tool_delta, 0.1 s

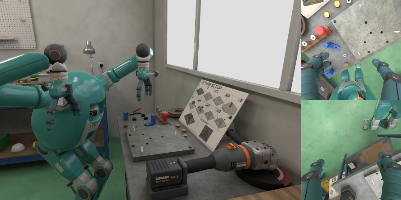R -326 248 667, 0 100 0, 26 0 97, 126, tips 0 -75 146, 12 74 147, -12 74 147. L -37 240 987, 0 100 0, -37 0 -93, 106, tips 0 62 146, 12 -61 147, -12 -61 147. Base. Camera 455, 0 26 97, 100 1 0

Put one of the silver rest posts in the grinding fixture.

R500500500 L511447532500500514484t500494500i500511500m500511500 B500500500
